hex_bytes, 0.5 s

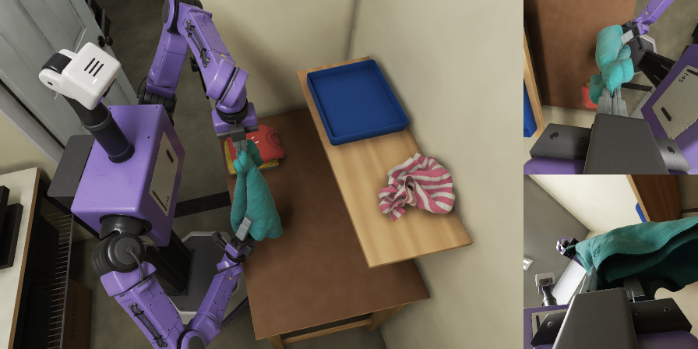R -112 983 442, 43 -77 48, 51 64 57, 35. L -111 696 512, -1 100 -1, -98 -1 -20, 5. Base. Camera 1223, -7 85 52, 100 8 0

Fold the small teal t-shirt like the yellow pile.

8027FF80E800800800D70800800800800800800EE9800800800
